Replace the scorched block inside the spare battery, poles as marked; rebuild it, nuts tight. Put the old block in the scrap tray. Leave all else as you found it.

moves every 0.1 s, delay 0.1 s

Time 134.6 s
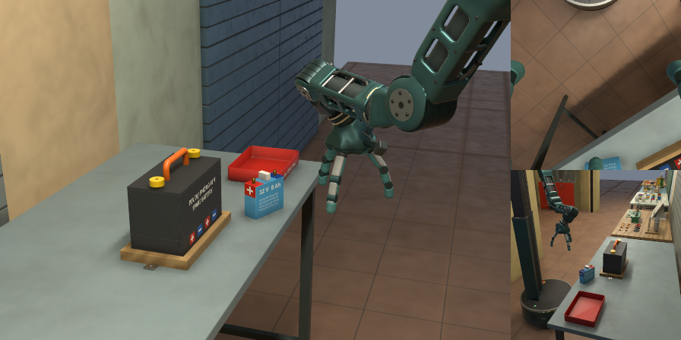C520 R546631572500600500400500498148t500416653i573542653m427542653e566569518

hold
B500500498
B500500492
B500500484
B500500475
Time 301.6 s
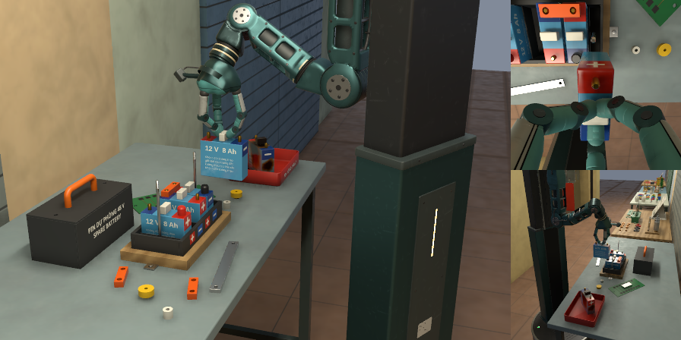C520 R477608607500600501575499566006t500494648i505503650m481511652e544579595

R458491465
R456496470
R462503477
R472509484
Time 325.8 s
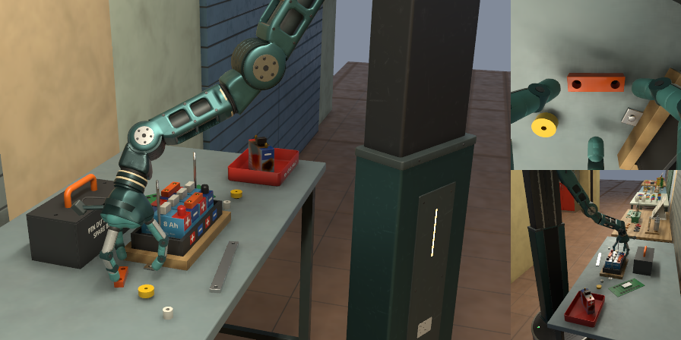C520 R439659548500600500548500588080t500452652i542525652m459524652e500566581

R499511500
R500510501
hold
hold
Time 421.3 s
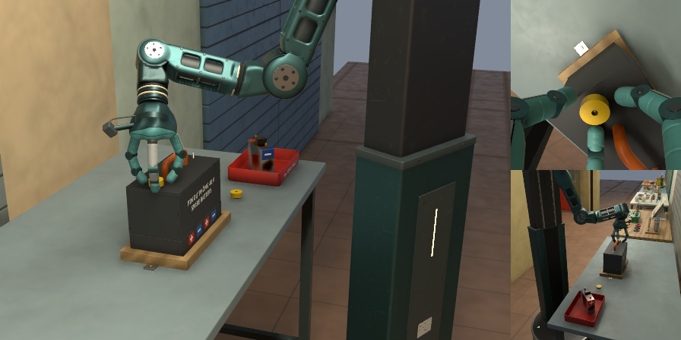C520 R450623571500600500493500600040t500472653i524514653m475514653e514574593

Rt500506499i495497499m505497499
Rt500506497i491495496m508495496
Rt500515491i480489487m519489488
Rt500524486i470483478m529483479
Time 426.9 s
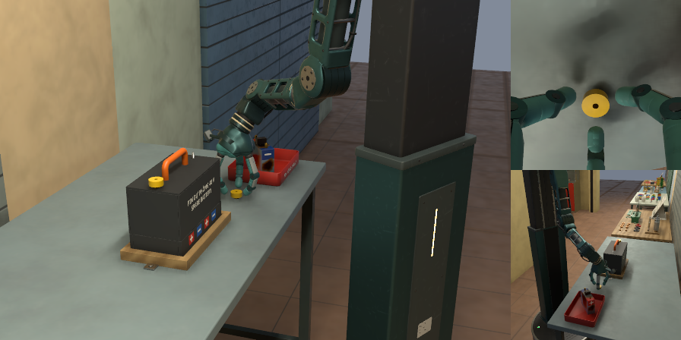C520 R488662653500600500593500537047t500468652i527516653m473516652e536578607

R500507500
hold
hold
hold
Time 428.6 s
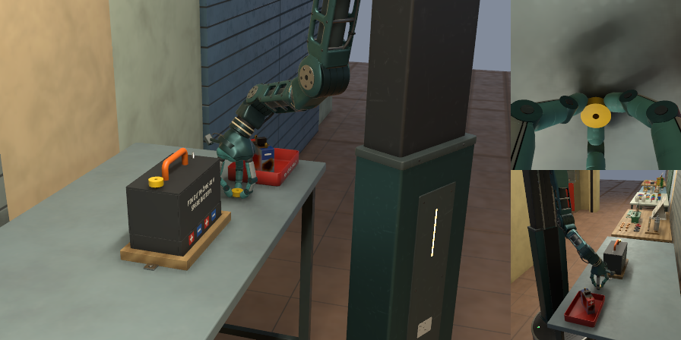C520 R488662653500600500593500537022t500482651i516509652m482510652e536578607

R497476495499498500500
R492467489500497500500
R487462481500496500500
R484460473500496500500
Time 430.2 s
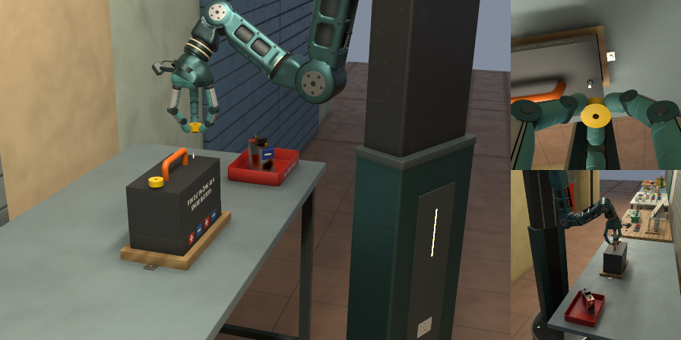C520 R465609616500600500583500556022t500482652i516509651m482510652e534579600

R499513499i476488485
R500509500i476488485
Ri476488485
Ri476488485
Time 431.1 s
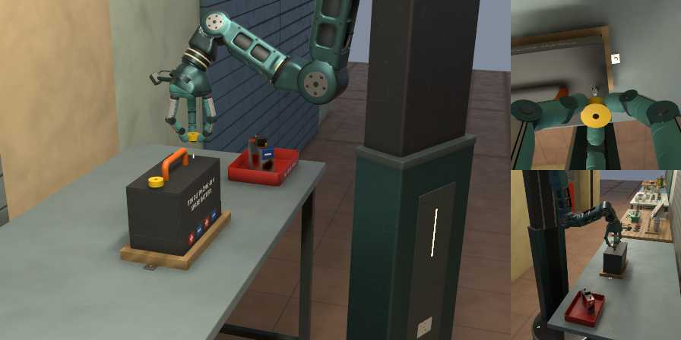C520 R464615616500600500583500556022t500482652i516509652m482510652e535579599

R499516500i475489485
R499514500i475489485
R500510500i475489485
R500506500i475489485
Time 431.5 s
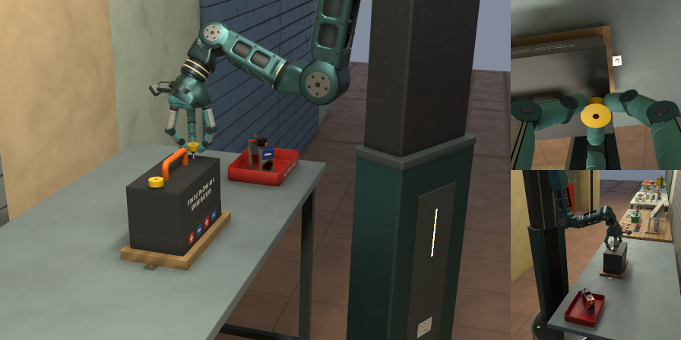C520 R464621616501600500583499556022t500482652i516509652m482510652e536579599

Ri475489485
Ri475489485
Ri475489485
Ri475489485
R500502500i475489485
R500505500i475489485
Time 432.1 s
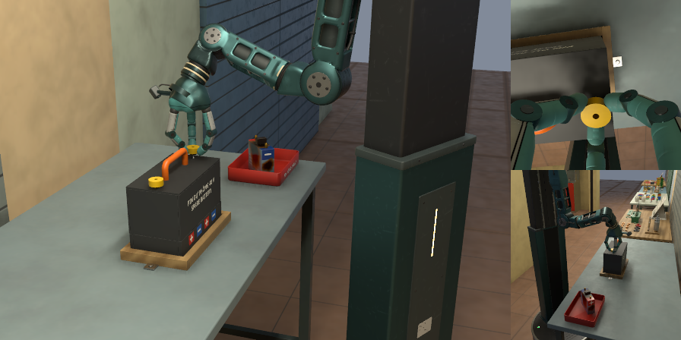C520 R464622616501600500583499556022t500482652i516509652m482510652e536579599

R500506500500512500500i475489485
R501503500500533500500i475489485
R500501500500537500500i475490485
R500501500500521500500i475490485
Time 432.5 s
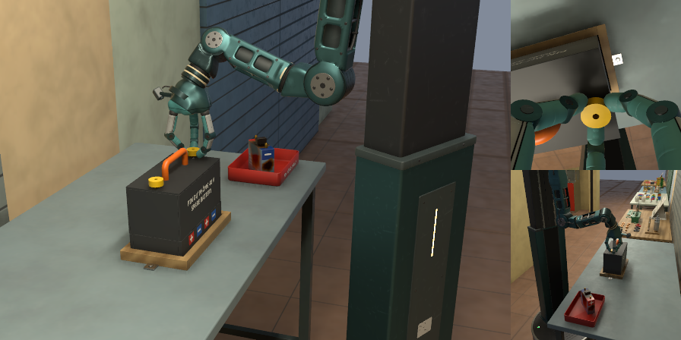C520 R464623616501600499595499530022t500482652i516509652m482510652e540579597

Ri475490485
Ri475490485
Ri475490485
Rt500510496i486495494m515492493
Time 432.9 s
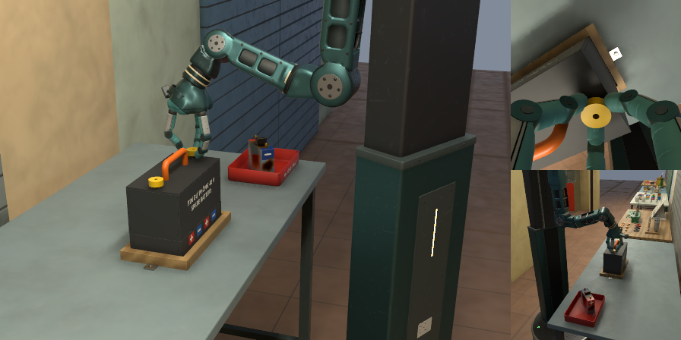C520 R464623616501600499598499520022t500482652i516509652m482511652e541579596

Rt500499500i499500500m501500500
Ri501500500m499500500
Rt500499500i501501500m499501500
Rt500499500i501501500m499501500
Rt500498500i502501500m498501500
Rt500496499i503502499m497502499
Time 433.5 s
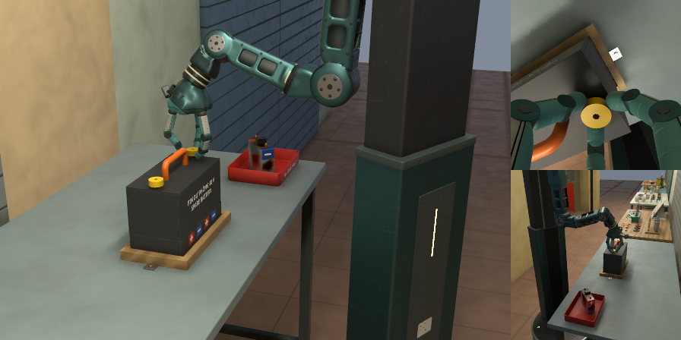C520 R464623616501600499598499520027t500479652i518511652m479512653e541579596

hold
Rt500497500i503501500m499500500
Rt500498501
R502499506
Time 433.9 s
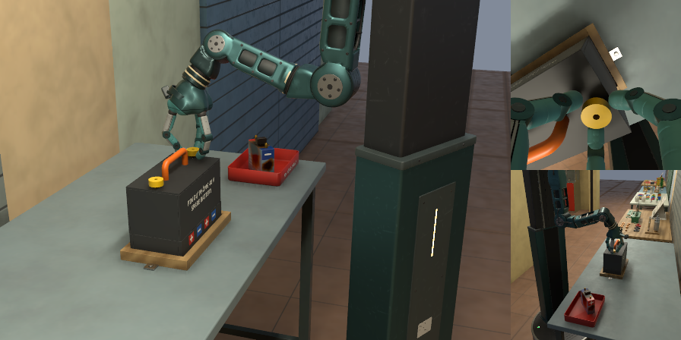C520 R464623616501600499598499520034t500475651i521512652m477513652e541579596

R507497516501500501500i501501501
R504496515t500499500
R493498501
R484500488
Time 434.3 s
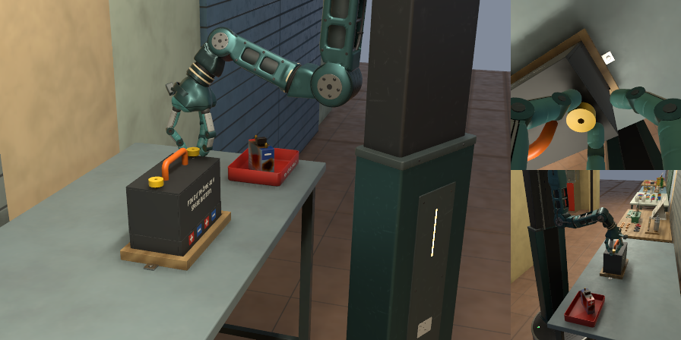C520 R465622620500600500598500520036t500474652i523513653m477513652e540579597

R479500482
R486500484
R504500488m505497499
R520500491m502499500
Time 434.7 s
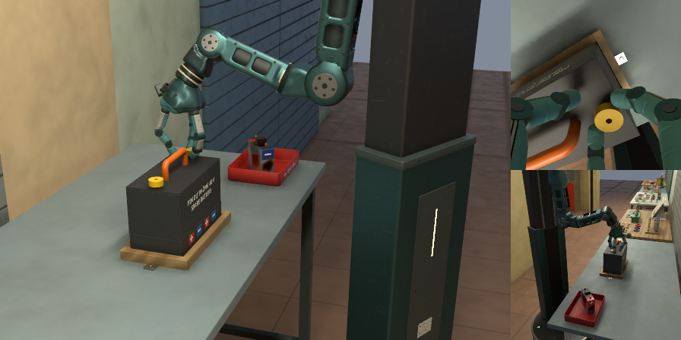C520 R460622614500600500598500520037t500473652i523513653m477513653e539579597

R527500491
R522501497m499500500
R509500510i495497498
R497500521i498499499
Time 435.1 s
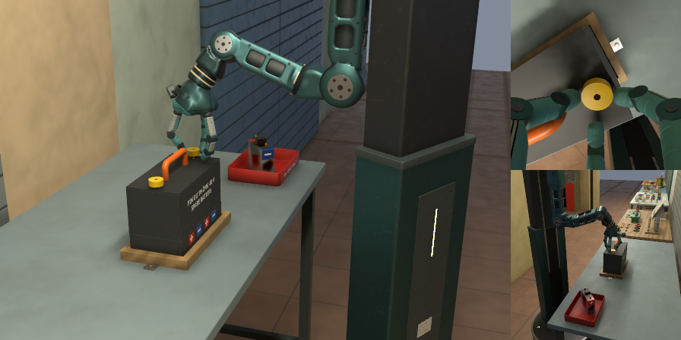C520 R469622612500600500598500520037t500472653i524514653m478513653e546579595

R493501528
R492501520t500507499
R488501503i501500500
R484499488t500502500
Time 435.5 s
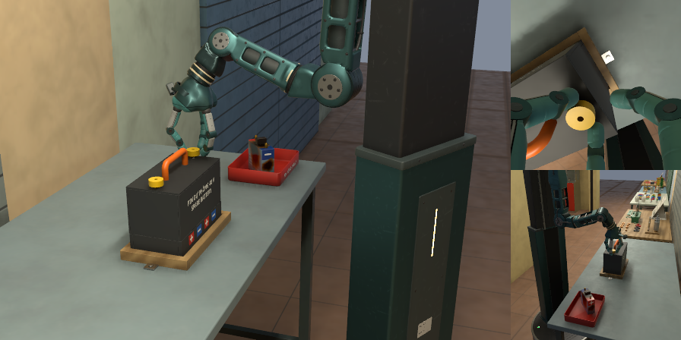C520 R465623620501600500598499520036t500474652i522513652m477513653e540579597

R480499482t500499500
R486500483m505497499
R502500487
R519501491m502499499
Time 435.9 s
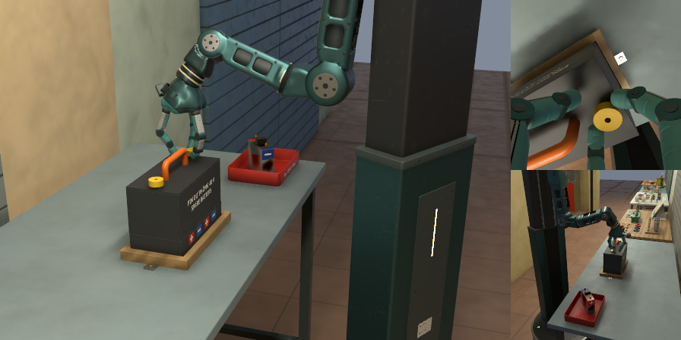C520 R460622614500600500598500520037t500474652i524514652m477513653e539579597

R528501492
R524500497i495497499m499500500
R509499509i494497499
R497500520i498499500
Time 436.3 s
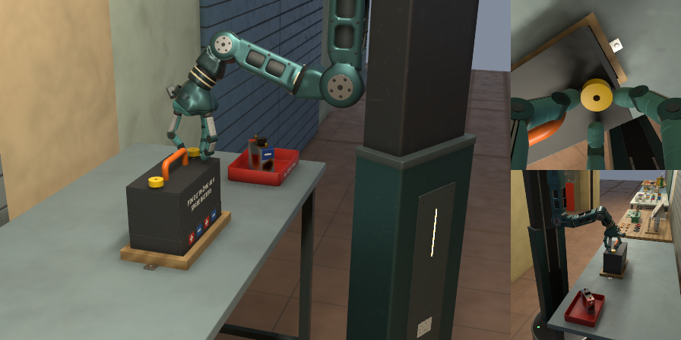C520 R468622612500600500598500520037t500473653i524514653m478513652e546579595

R493501528t500504499
R491502521t500507498
R488501504
R484499489t500502500i501500500
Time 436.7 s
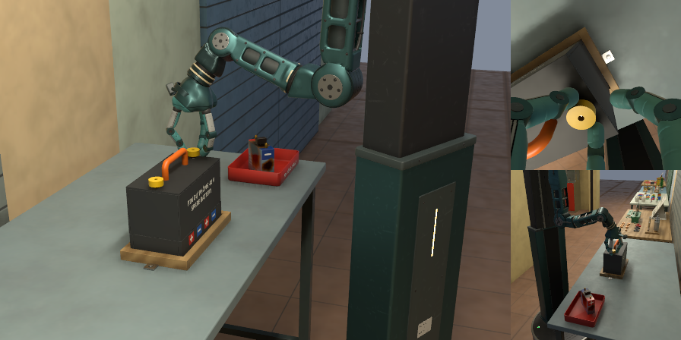C520 R465623620501600500598499520036t500474652i522513652m476514653e540579597

R480498482t500499500
R486499482m505497499
R502501487t500499500m506497498
R519501491m502499499
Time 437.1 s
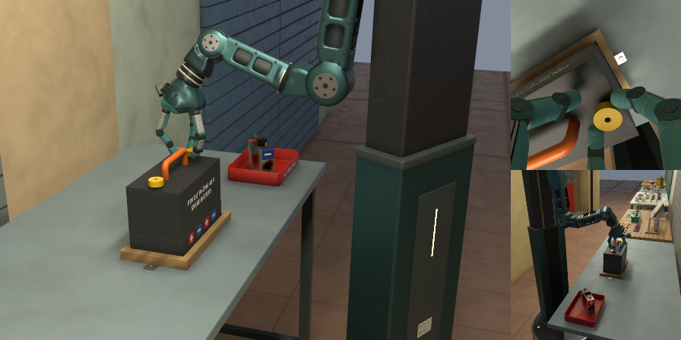C520 R460622614500600501598500520037t500474652i524514653m477514653e539579597

R528501492
R524501497i495497499
R510500509i494497498
R497500520i498499499
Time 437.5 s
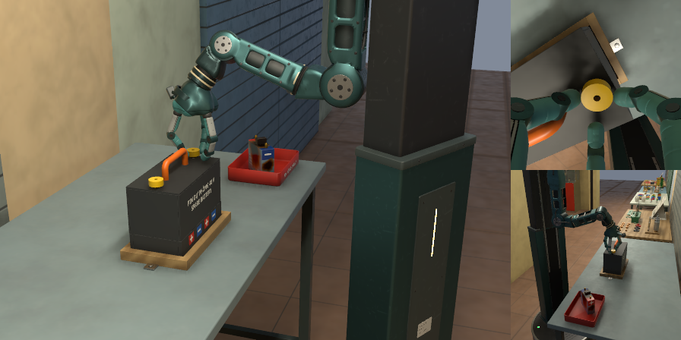C520 R469622613500600500598500520038t500472653i523514653m478513652e546579595

R493501528
R491501522t500506499i501501501
R488500504t500506499
R484499488t500502499
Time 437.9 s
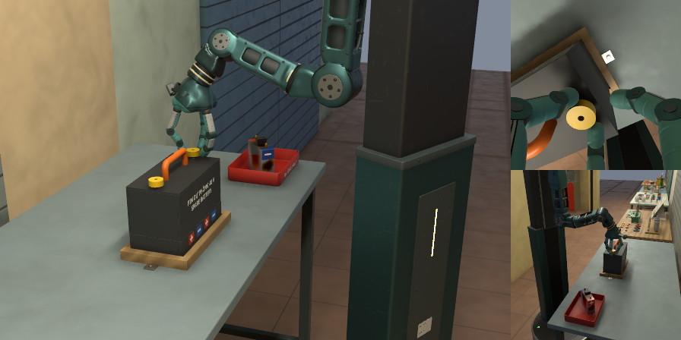C520 R465623620501600500598499520037t500474653i523513652m476514652e540579597

R480499481m502499500
R486500482t500499500m505497499
R502500488
R519501492m502499500
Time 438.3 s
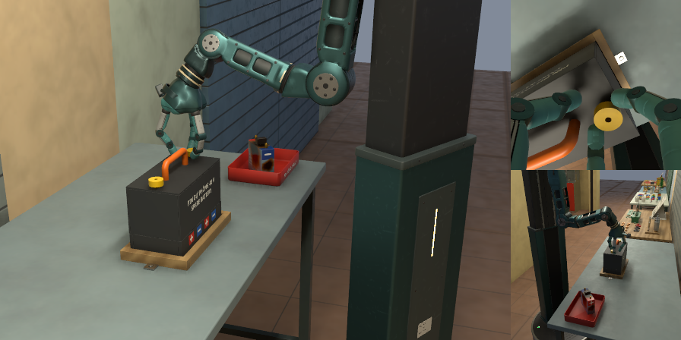C520 R460622614500600501598500520037t500474652i524514653m477513653e539579597

R528501492i497498499
R524500497i495497498m499500500
R510500509i494497498
R498500521i498499500
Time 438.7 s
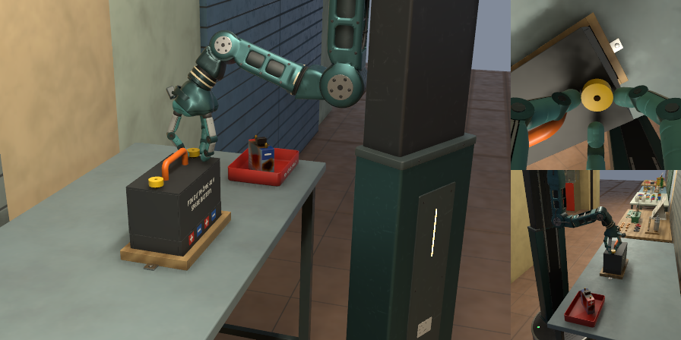C520 R469622612500600500598500520037t500472653i523513652m478513653e546579595

R493501528
R491502521t500507498i501501500
R488501504t500506498
R484499489t500502500
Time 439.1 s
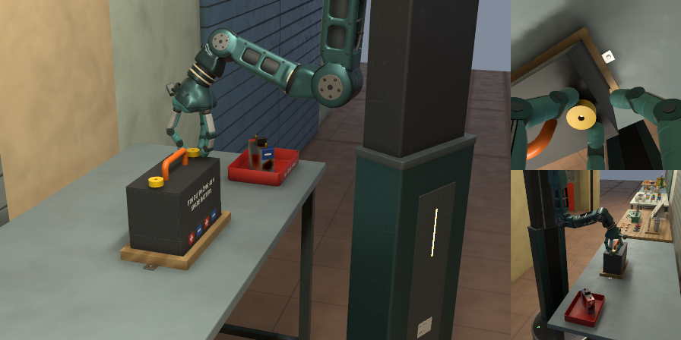C520 R465623620501600500598499520036t500474652i522513652m476514653e541579597

R480498482t500499500
R486499482m505497499
R502500487t500499500
R519501491
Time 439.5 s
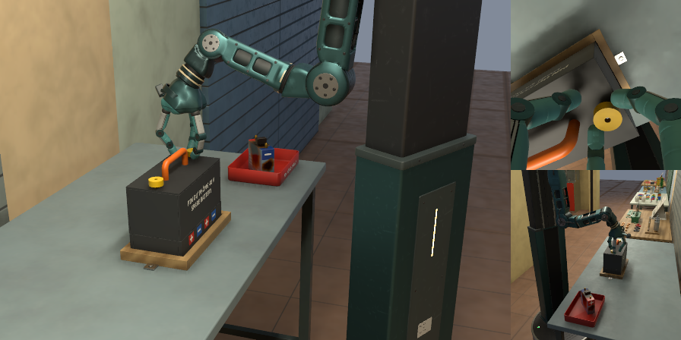C520 R460622614500600501598500520038t500474652i524514652m477514653e539579597

R528501492m501500500
R525501492i495497499
R513500494i494497499m499500500
Ri498499500
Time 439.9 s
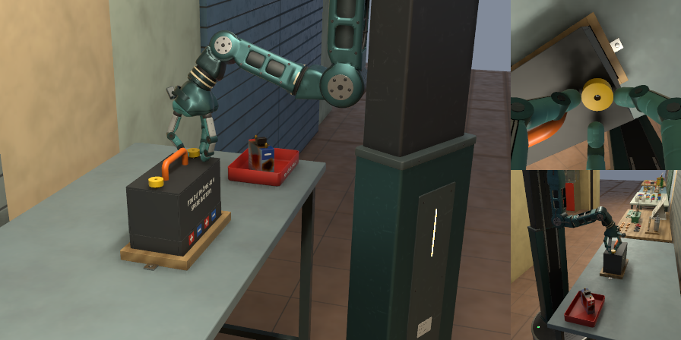C520 R469623611500600500598500520036t500474652i524514652m478513653e547579594

hold
hold
hold
hold
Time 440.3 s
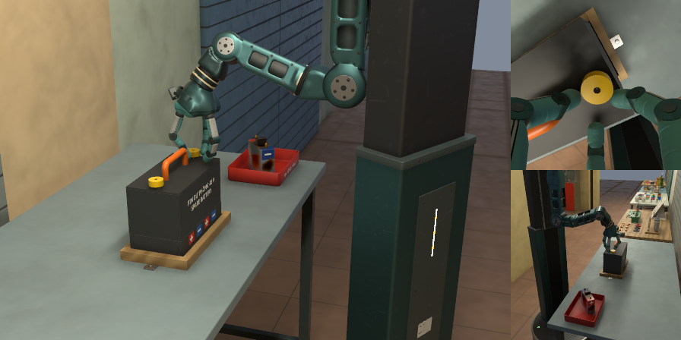C520 R468623611500600500598500520036t500474652i522513652m477513653e547579594

R503499500
hold
hold
hold
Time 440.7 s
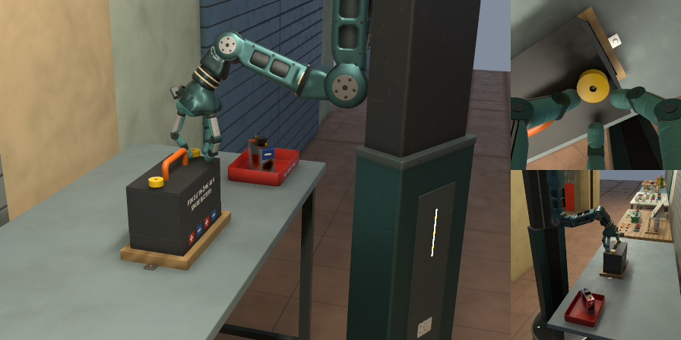C520 R469623611500600500598500520036t500474652i522513652m477513653e547579594

hold
R498500511
R496500521
R495500526
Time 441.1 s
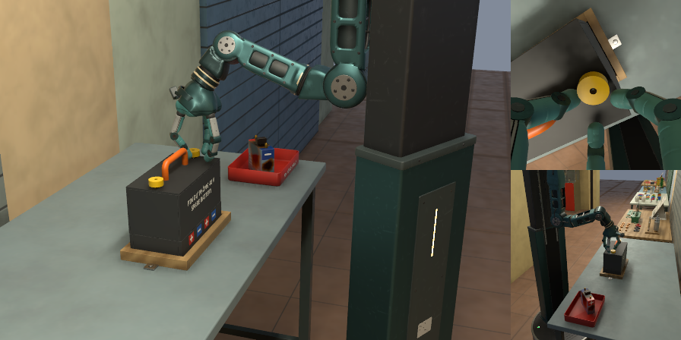C520 R469623613500600499598500520037t500471653i522513652m477513653e545579595

R495501526t500505499
R491501512t500507498
R485500494t500505499
R482499483t500501500
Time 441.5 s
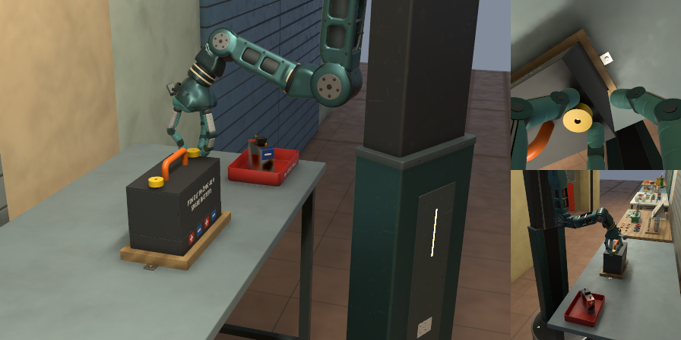C520 R465623620501600500598499520036t500474652i522513652m477514653e540579597

R481499481t500499500
R494500485m505497499
R512501490
R525501492m501499500
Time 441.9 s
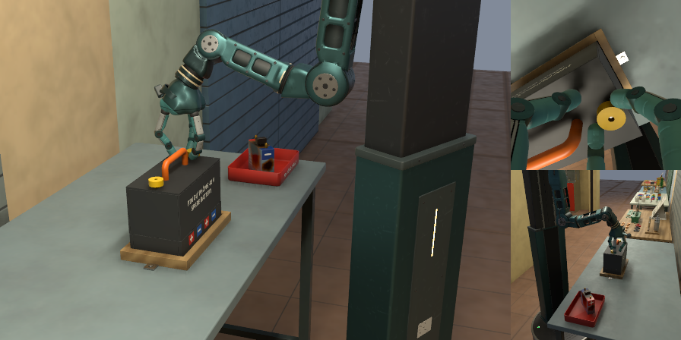C520 R461623614500600501598500520038t500474652i525514653m477513653e541579596

R527500493
R517499503i495497498
R503500516i498499499
R494501525
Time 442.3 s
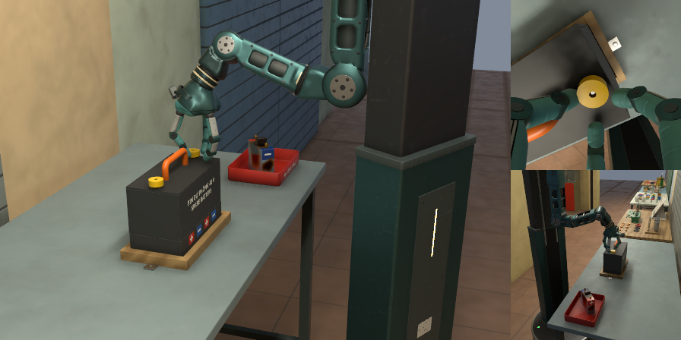C520 R469622613500600499598500520038t500470653i522513652m478513653e545579595

R492502528t500506499
R490501514t500508499
R487500495t500505499
R483499483t500501500
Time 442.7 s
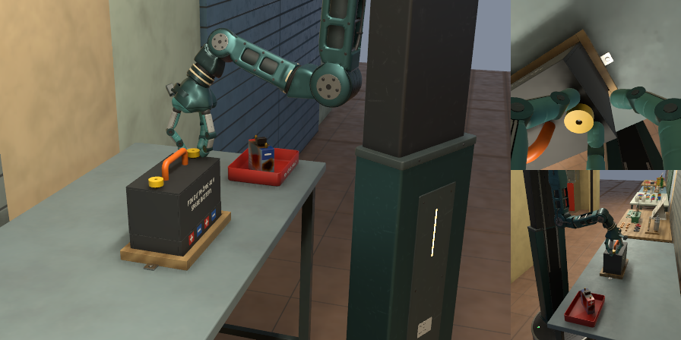C520 R465623620501600500598499520036t500475653i522513652m476514653e540579597

R481499481t500499500
R493500485m504498498
R511501490t500499500m503498498
R524501492m501500499
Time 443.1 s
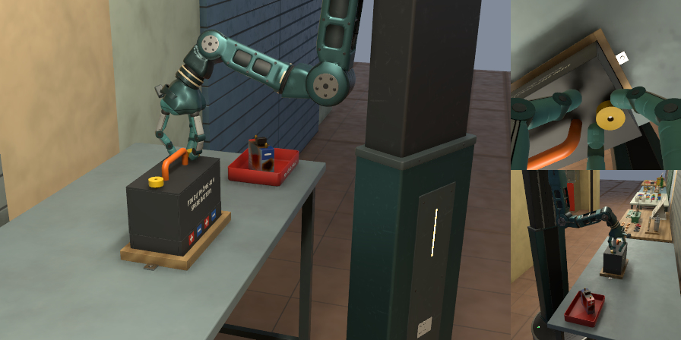C520 R461623614500600501598500520037t500474653i525514653m477513652e541579596

R527500493
R517499503i495497499m499500501
R503499516i497499500
R495501525i499500500
